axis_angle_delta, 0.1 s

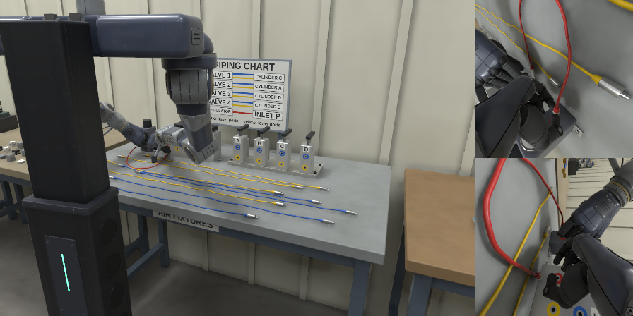R 656 163 882, 77 -4 -64, 17 98 14, 9, tips 18 30 106, 18 64 108, 6 44 74, -10 40 66, -21 38 58. L 686 285 888, 79 7 -61, 21 90 38, 2, tips 17 -33 107, 19 -56 108, 7 -45 64, -10 -43 57, -22 -42 52. Base. Camera -701 -522 1366, 92 23 -33, 24 -97 0

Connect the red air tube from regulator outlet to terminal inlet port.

right position: 0.0 0.0 0.0; gripper: 0.9; thumb: 0.0 0.1 0.0; index: 0.0 -0.1 0.0; middle: 0.0 0.0 0.0; ring: 0.0 0.0 0.0; little: 0.0 0.1 0.1
left position: 0.0 0.0 0.0; gripper: 0.0; thumb: 0.1 -0.4 -0.2; index: 0.1 0.6 -0.3; middle: 0.0 0.0 0.0; ring: 0.0 0.0 0.0; little: 0.0 0.0 0.0
base: 0.0 0.0 0.0
